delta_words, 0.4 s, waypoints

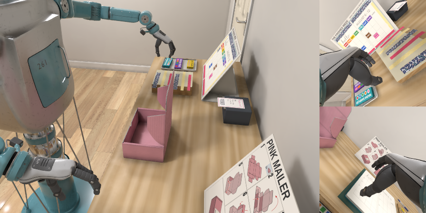R -194 515 397, 35 94 2, 94 -35 2, 80, tips 15 -1 125, 21 94 125, 4 94 125. L 29 549 1345, 0 100 1, -99 0 15, 49, tips 15 -15 125, 21 -79 126, 4 -79 125. Base. Camera 1489, 0 56 83, 100 -1 0

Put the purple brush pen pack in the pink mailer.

R right 2 up 1 away 3 tipaway 0 open 1t500500500i500500500m501500500 L right 1 down 2 away 3 tipaway 0 open 1t500500500i500500500m500500500 B530580499
